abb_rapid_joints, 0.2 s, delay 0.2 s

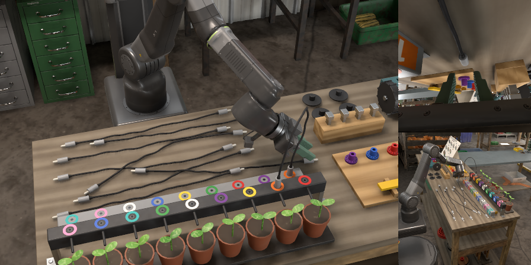R joints -26 40 71 52 47 99, 600 357 46, 17 72 -67, -97 23 0, 30. Torso joints 279. Base. Camera 1504 -178 1056, -71 18 -68, 26 97 -1
MoveAbsJ [-25.6,39.8,71.5,52.0,47.3,99.3], vmax, fine, tool0;
g_MoveTo 30.4;
Set_torso [278.8];
Set_base [0.0,0.0,0.0];

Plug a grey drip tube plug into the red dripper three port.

MoveAbsJ [-25.4,40.8,72.2,53.3,46.3,97.2], vmax, fine, tool0;
Set_base [-0.1,-0.1,0.0];
